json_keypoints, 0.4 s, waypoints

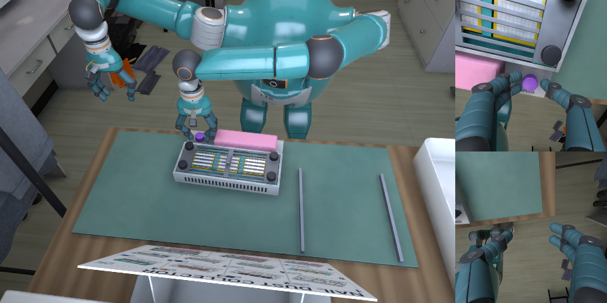R 339 -460 951, 0 0 -100, -9 -100 0, 60, tips 0 -39 146, 12 38 146, -12 38 146. L 379 -234 852, 0 1 -100, 10 -99 -1, 29, tips 0 24 146, 12 -23 147, -12 -23 147. Base. Camera 999 -56 1519, -64 -10 -76, -11 99 -3
{"right": {"points": [339.2, -460.8, 1071.1, 342.4, -420.4, 951.2, 335.3, -500.1, 950.9], "thumb": [0.0, -39.3, 145.7], "index": [11.5, 37.8, 146.5], "middle": [-11.5, 37.7, 146.4]}, "left": {"points": [378.8, -234.2, 971.8, 381.4, -258.0, 851.6, 376.5, -209.1, 851.9], "thumb": [0.0, 23.6, 145.7], "index": [11.5, -22.6, 147.2], "middle": [-11.5, -22.7, 146.9]}, "base": [0.0, 0.0, 0.000]}

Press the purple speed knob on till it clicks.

{"right": {"points": [338.8, -460.4, 1071.7, 341.9, -420.6, 951.6, 335.8, -500.5, 951.7], "thumb": [0.0, -38.9, 145.7], "index": [11.5, 38.1, 146.5], "middle": [-11.5, 38.1, 146.4]}, "left": {"points": [377.9, -232.5, 996.2, 380.7, -258.2, 876.4, 375.7, -208.2, 876.1], "thumb": [0.0, 23.2, 145.7], "index": [11.5, -23.3, 147.1], "middle": [-11.5, -23.6, 146.9]}, "base": [-0.2, 0.0, 0.000]}
